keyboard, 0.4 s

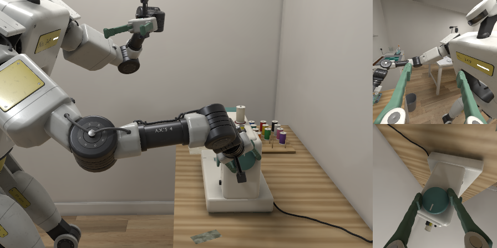R 178 502 1103, 34 61 72, -86 50 -1, 69. L -208 133 1339, -34 7 -94, -93 10 35, 124. Camera 709, 0 33 95, 100 0 0

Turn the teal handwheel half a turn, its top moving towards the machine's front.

R> d1 l4 x14
